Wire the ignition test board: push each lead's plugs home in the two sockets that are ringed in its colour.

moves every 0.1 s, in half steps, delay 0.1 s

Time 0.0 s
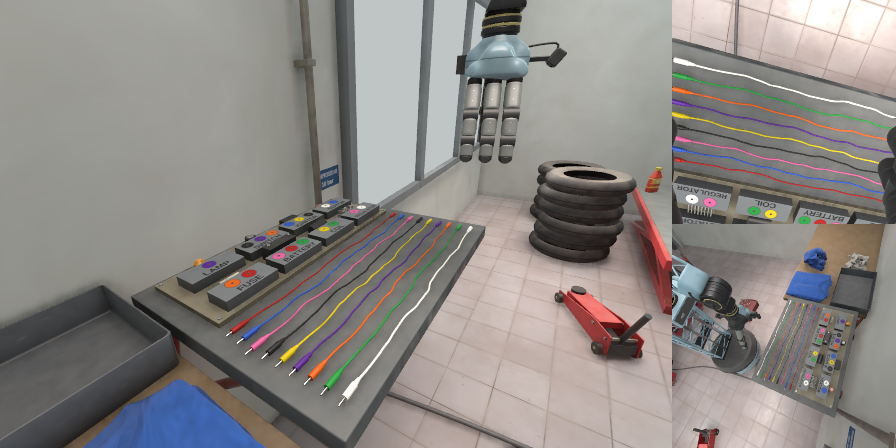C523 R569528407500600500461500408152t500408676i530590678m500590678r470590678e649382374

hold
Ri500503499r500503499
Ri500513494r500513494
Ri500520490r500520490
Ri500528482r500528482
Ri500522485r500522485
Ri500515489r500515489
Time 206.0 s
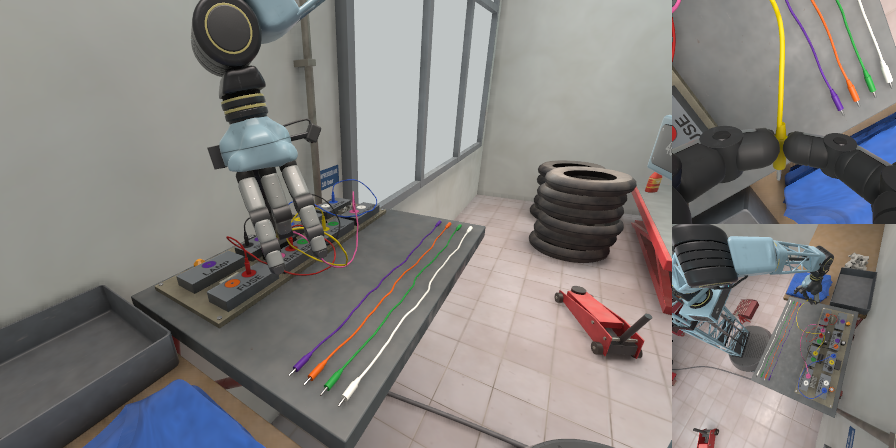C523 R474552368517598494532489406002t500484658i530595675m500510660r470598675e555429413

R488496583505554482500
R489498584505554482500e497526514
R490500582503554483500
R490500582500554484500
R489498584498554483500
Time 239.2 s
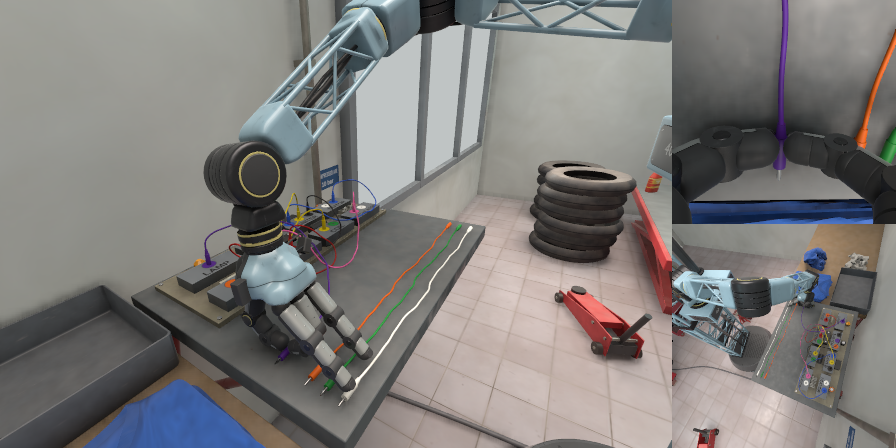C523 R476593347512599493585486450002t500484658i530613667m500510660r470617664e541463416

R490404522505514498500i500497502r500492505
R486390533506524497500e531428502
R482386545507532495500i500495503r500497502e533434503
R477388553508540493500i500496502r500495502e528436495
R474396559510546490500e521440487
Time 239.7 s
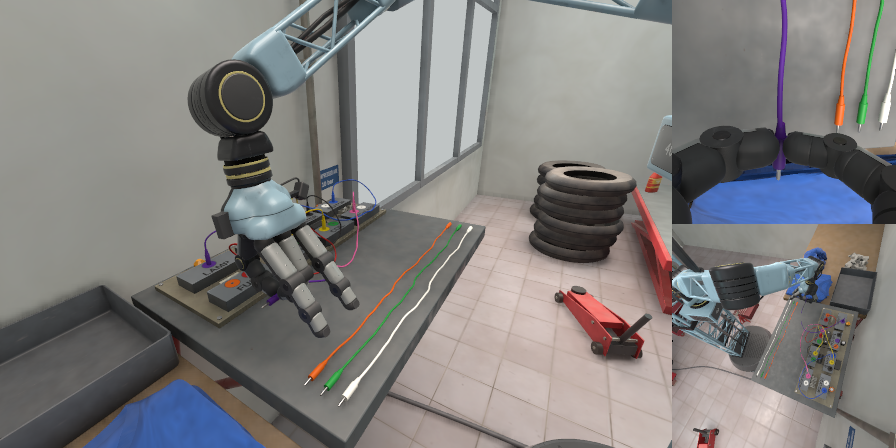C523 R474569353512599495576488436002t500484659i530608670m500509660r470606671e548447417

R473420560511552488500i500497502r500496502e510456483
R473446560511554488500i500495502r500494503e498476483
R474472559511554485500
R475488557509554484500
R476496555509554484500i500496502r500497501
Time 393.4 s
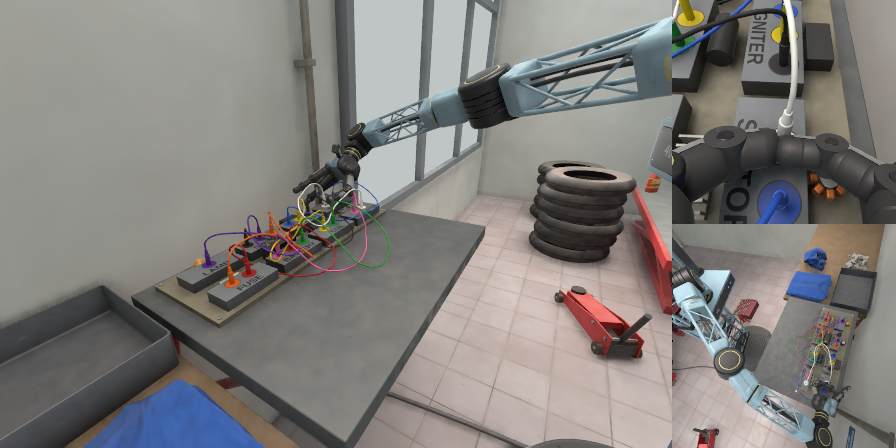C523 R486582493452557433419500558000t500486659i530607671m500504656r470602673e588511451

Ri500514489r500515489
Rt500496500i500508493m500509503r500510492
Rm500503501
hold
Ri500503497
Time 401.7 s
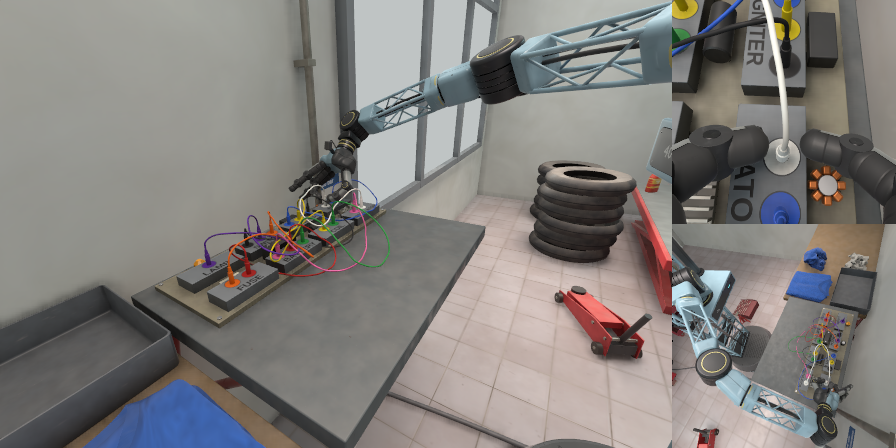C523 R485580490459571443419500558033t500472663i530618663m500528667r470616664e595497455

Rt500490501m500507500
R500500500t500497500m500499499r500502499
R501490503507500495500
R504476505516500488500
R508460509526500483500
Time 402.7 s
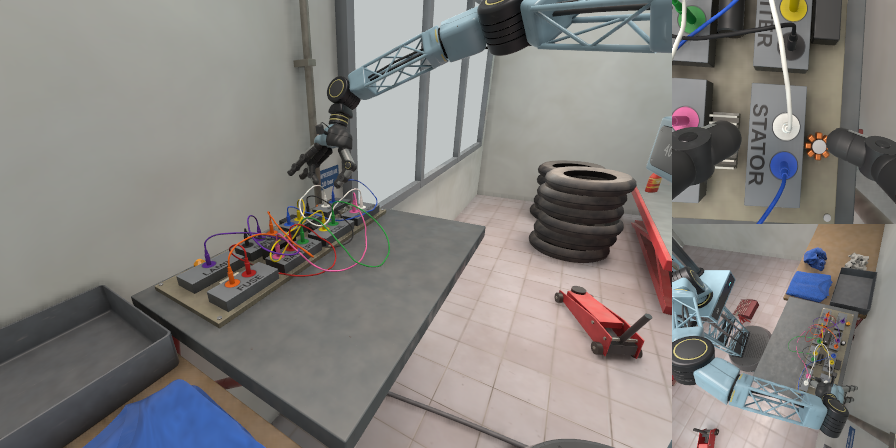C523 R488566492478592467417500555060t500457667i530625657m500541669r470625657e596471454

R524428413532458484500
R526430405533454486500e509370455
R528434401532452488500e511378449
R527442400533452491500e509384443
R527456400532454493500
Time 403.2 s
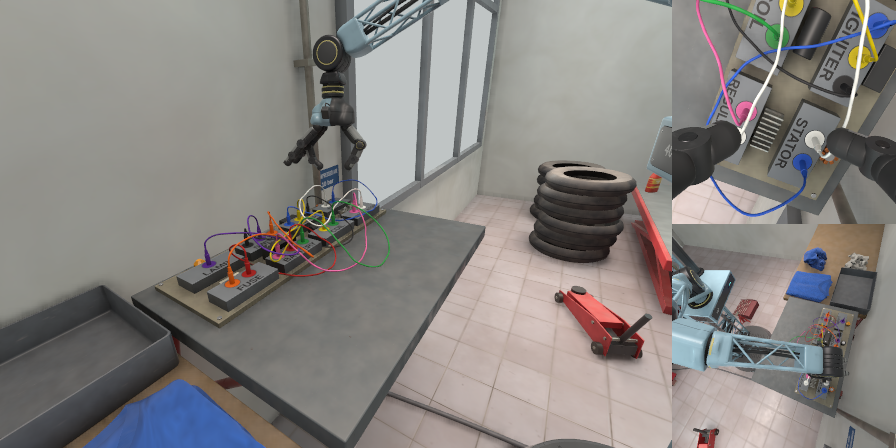C523 R495549470497600492402499520060t500457667i530625657m500541669r470625657e597437443

R527470400531454497500
R530484402532454500500
R533494401533454503500e505412430
R533498401532454504500e505418427
R530500402530454508500e500422422
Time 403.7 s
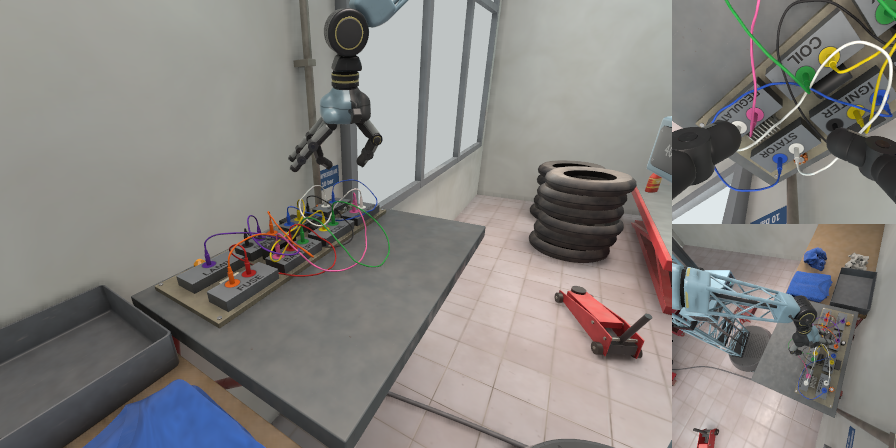C523 R503543445495598522402500479060t500457667i530625657m500541669r470625657e599410426

R529502408528456511500e497428420
R530502414525460512500e492436417
R527502423521464512500e491446423
R524502433519468511500e497462445
R523504439516470512500e507484479
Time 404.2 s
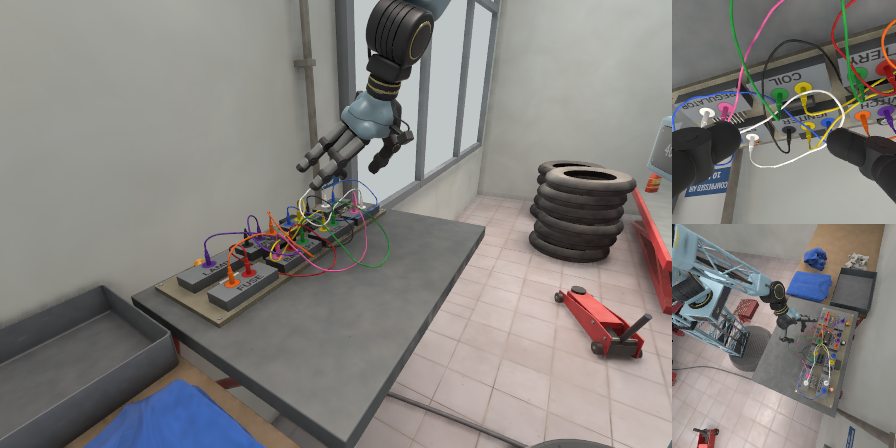C523 R510543424475589539416500446060t500457667i530625657m500541669r470625657e598392405

R525504440516470512500e524506518
R524502438517468514500e537526553
R521500438515470518500e534532558
R517500450512474516500e523526545
R511500465509482512500
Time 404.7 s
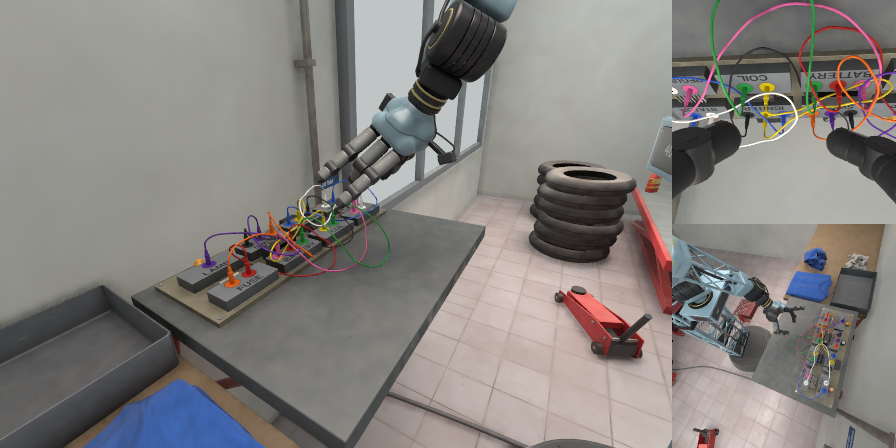C523 R515544409454578542433500426060t500457667i530625657m500541669r470625657e604394409

R504500484
hold
R500500500
hold
hold
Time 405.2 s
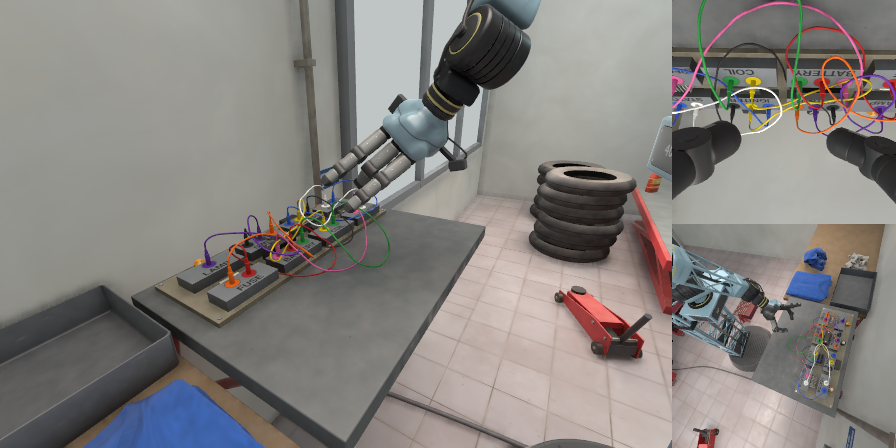C523 R516544405449575541437500422060t500457667i530625657m500541669r470625657e605396413

hold
hold
hold
hold
hold
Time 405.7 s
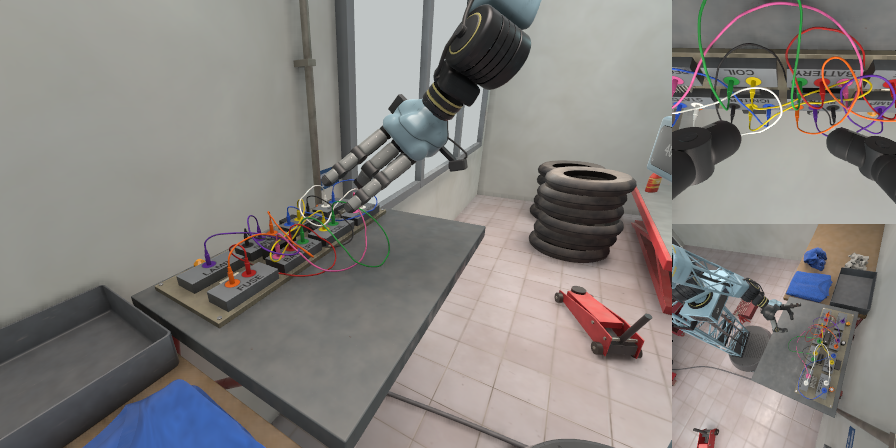C523 R516544405449575541437500422060t500457667i530625657m500541669r470625657e605396413

done
